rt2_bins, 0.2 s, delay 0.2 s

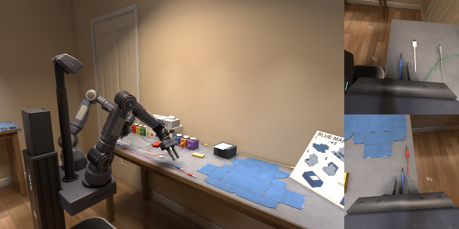R 418 -444 68, 2 -64 -77, -100 -3 0, 27. L 418 133 67, 2 64 -76, 100 -3 0, 26. Base. Camera -456 -1138 560, 75 63 -20, 64 -77 1

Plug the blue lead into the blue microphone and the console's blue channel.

0 127 128 129 128 128 128 191 127 128 128 128 128 129 194 128 128 128
